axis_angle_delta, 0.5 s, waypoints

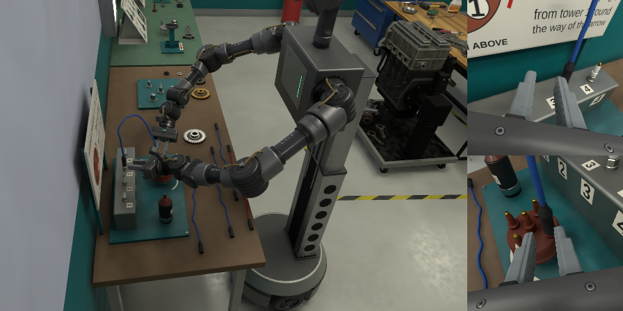R 640 -63 124, 30 82 -49, 94 -34 2, 23. L 746 80 209, 79 -52 -32, -56 -83 -6, 23. Base. Camera 693 1225 1251, -21 -72 -66, -97 21 8

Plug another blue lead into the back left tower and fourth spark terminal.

right position: -1.9 -1.5 -1.3; rotation: -0.96 0.18 0.23 25.1
left position: -6.1 10.7 0.9; rotation: 0.81 0.44 -0.39 30.5
base: 0.0 0.0 0.0
